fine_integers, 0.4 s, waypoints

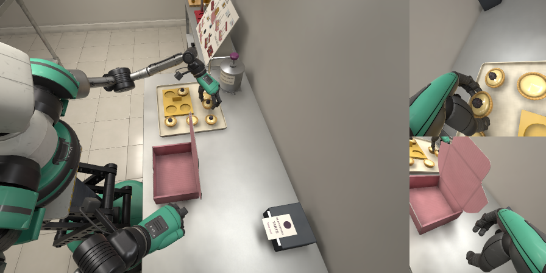R 408 -248 176, 1 9 -100, 86 50 5, 38, tips 15 20 124, 24 73 125, 6 74 125, -10 40 66, -22 39 60. L 610 278 51, 1 1 -100, -72 70 -1, 47, tips 15 -16 125, 24 -79 126, 6 -78 125, -10 -40 63, -21 -39 56. Base. Camera 470 -378 740, 11 56 -82, 99 -16 3
40794,-24782,17569,-15473,-26891,-1241,3823,1523,2011,12410,2362,7296,12545,601,7373,12496,-992,3998,6627,-2158,3911,5969,61046,27769,5131,-12175,28794,16,4724,1494,-1631,12455,2389,-7875,12582,624,-7834,12544,-1009,-3994,6262,-2150,-3935,5640,0,0,0

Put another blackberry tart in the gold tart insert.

40820,-24808,17578,-15474,-26893,-1242,3833,1509,2090,12443,2359,7299,12543,598,7375,12492,-979,4016,6599,-2133,3914,5968,55689,28650,7984,-12191,28794,22,4038,1491,-1961,12429,2385,-7556,12482,630,-7710,12532,-1012,-4093,6145,-2127,-3974,5563,-55,-74,-2
